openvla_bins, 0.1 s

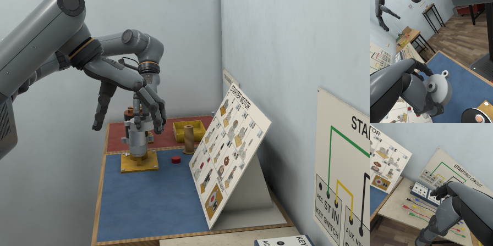R -106 1 913, 5 95 31, 100 -2 -7, 96, tips 17 -13 122, 29 106 124, 6 107 125, -18 107 121. L -120 -9 1433, 5 95 29, 6 -30 95, 45, tips 16 -5 124, 27 -87 125, 6 -45 63, -14 -42 57. Base. Camera 1461, -5 -95 -31

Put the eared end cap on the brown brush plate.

128 128 128 128 128 128 255 128 128 128 128 128 128 128 128 128 128 128 128 124 114 140 128 131 130 79 128 128 128 128 128 128 128 128 128 128 128 128 128 128 128
